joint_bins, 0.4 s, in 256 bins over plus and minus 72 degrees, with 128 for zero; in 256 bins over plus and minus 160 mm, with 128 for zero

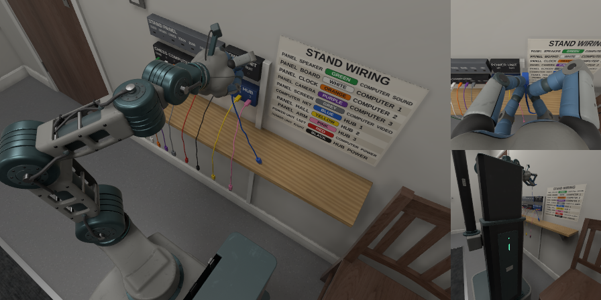R joints 8 121 -15 100 -40 31 139, 121 -464 1207, 0 -89 -45, -71 32 -63, 9, tips 0 -14 158, 21 0 125, 0 14 160, -15 0 160. Torso joints 487. Base. Camera -220 66 1693, 35 -50 -80, -82 -58 0

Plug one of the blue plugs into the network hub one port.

115 83 123 154 190 113 119 0 128 128 128 128 128 128 128 128 128 128 128 128 128 128 128 128
